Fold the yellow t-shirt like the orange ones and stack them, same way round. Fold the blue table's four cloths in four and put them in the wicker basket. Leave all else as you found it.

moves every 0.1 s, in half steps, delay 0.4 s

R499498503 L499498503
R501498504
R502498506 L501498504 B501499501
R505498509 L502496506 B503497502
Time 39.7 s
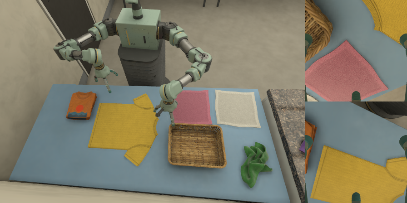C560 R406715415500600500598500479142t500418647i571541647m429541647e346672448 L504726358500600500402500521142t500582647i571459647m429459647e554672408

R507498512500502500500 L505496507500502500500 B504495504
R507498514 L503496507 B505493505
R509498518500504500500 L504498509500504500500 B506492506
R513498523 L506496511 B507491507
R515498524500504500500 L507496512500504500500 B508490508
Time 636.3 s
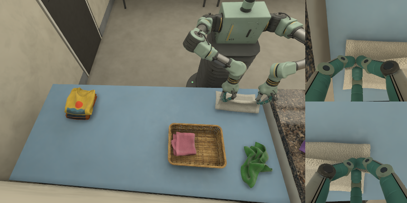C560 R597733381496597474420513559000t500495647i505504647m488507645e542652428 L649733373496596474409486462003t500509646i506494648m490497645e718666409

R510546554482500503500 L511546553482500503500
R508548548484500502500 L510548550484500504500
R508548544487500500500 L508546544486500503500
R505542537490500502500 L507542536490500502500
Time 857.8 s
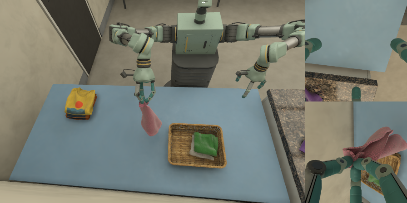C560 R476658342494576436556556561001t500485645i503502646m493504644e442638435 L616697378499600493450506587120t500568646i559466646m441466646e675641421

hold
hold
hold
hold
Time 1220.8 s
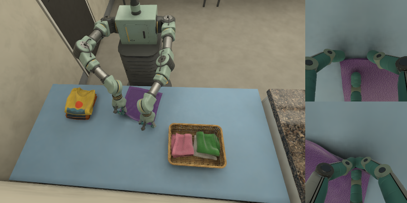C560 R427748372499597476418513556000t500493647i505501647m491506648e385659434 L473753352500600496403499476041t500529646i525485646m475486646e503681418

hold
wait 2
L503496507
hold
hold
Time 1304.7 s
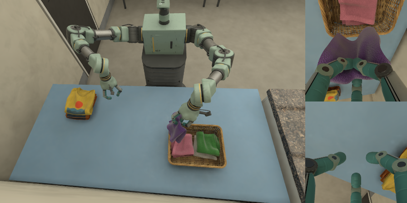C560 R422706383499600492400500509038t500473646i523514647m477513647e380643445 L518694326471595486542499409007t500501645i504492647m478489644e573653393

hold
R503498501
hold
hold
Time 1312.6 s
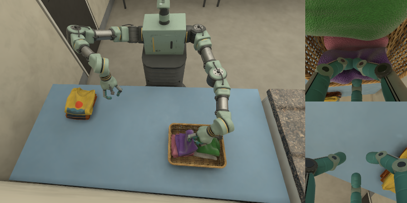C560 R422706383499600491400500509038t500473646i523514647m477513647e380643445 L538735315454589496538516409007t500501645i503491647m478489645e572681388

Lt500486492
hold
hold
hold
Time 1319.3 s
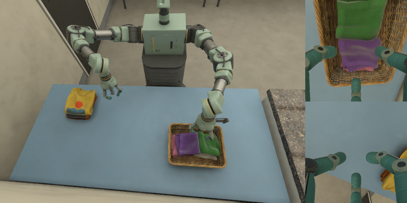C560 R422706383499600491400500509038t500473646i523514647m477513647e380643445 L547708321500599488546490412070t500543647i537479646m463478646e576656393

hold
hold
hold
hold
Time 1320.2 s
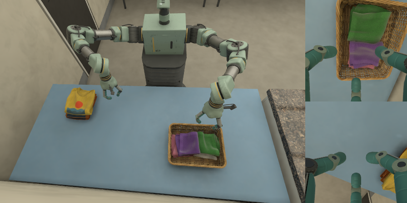C560 R422706383499600491400500509038t500473646i523514647m477513647e380643445 L554698330499599486551488415070t500543647i537479646m463478646e590649400

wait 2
R502496506t500496500i504502500m496502500 L505498513500496500500t500504500i504498500m496498500
R502496512t500487500i511506500m489506500 L508496522501494502500t500513500i511494500m489494500
R503494518t500480500i518510500m482510500 L513494534501492502500t500521500i518490500m482490500
R502494523502500499500t500475500i523513500m478513500 L515494541503490501500t500522500i522487500m478487500
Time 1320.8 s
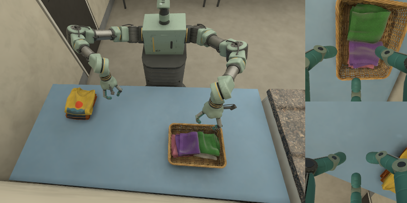C560 R422706383499600491400500509038t500473646i523514647m477513647e380643445 L554698330499599486551488415070t500543647i537479646m463478646e589649399

R504494526t500474500i524514500m476514500 L518494549503488501500t500527500i524486500m476486500
R504494528t500474500i525514499m475515499 L518494553503486501500t500517501i518490500m482490500
R503494531502500499500t500472499i525514499m475514499 L520494559503486503500t500510500m490494499
R504492533503500501500t500482500m483510499 L519494563505484502500t500505499i503498500
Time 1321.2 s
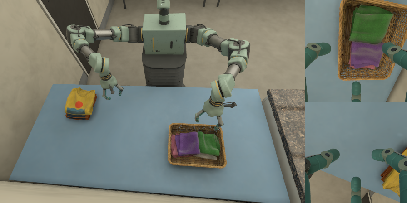C560 R422706385499600491400500509066t500458647i535520647m465520647e380643446 L555698333499599486554489416099t500558647i550472647m450472647e592648401

R504492535 L521494567505484502500t500503499
R505494537504500500500t500497500 L522494569505482502500t500502499
R503494537 L523496573505482502500
R504494539504500499500 L521498573505482502500
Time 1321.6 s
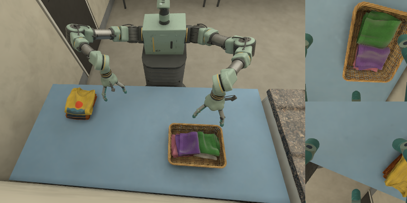C560 R422705389499600492400500509136t500423647i566538647m434538647e379643448 L558697341499599488560490420142t500579648i571459647m429459647e599647404

R504494539 L519498574505482502500
R505494541504500499500t500501500 L517498575507480502500
R502494540 L517498575506480500500
R503494542504500500500 L517500573508480499500
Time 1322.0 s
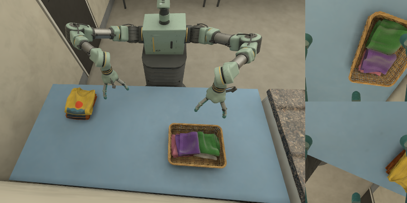C560 R423705394499600494400500509142t500417647i571541646m429541646e377643451 L561697352499599490567493426142t500582646i571459647m429459646e607647409

R504494539504500500500 L516500571506480500500
R504494539 L515500569507482502500
R503494535504500499500 L514500565507482502500
R503494535504500499500 L512502562506484500500
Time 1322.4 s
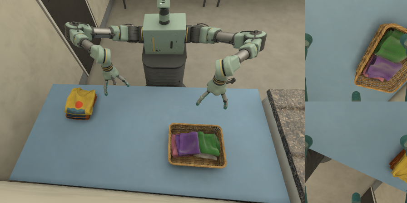C560 R423704400500600496400500509142t500418647i571541646m429541646e375644454 L564697363499600493575496434142t500582646i571459647m429459646e615648415

R503494531 L511502558506486500500
R502496529 L511502551506486500500
R504496526503500501500 L510500543504488500500
R502496523 L510500537504490500500
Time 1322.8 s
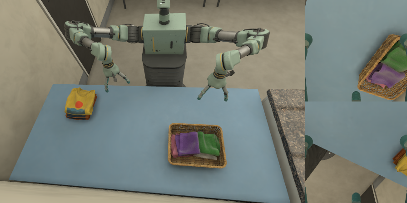C560 R424703406500600498400500509142t500418647i571541646m429541646e374644457 L567697374500600496581498442142t500582646i571459647m429459646e620649420

L505500526
R501498508502500499500
hold
hold
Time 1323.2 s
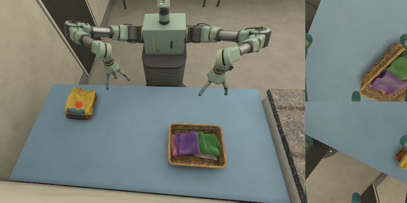C560 R424703411500600499400500509142t500418647i571541646m429541646e373645459 L568698382500600499586500448142t500582646i571459647m429459646e624650423

hold
hold
hold
hold
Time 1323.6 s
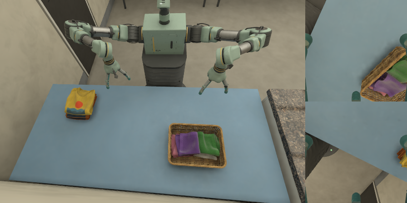C560 R425703412500600500400500509142t500418647i571541646m429541646e373645459 L569698384500600500587500450142t500582646i571459647m429459646e625650424

hold
hold
hold
hold
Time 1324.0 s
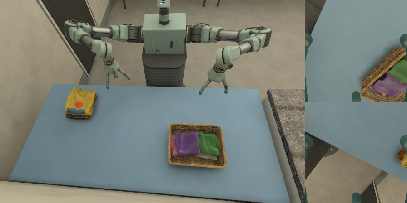C560 R425703412500600500400500509142t500418647i571541646m429541646e373645459 L569698384500600500586500450142t500582646i571459647m429459646e625650424

hold
hold
hold
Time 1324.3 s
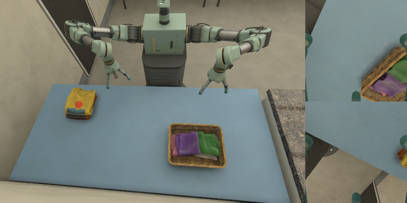C560 R425703412500600500400500509142t500418647i571541646m429541646e373645459 L569698384500600500586500450142t500582646i571459647m429459646e625650424

hold
hold
hold
hold
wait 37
done
